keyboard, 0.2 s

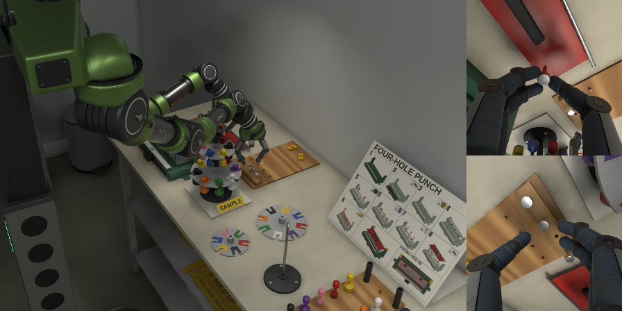R 89 1158 1589, 0 100 0, -100 0 -4, 35, tips 0 -26 146, 12 25 147, -12 27 147. L -7 1141 1753, 0 100 0, 99 0 -13, 7, tips 0 13 145, 12 -13 147, -12 -8 145. Base. Camera 2038, 1 58 81, 100 -2 0

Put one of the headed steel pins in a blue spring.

R> f12 x11 thumb 0 4 0 index 0 -4 0 middle 0 -3 0 L> x7
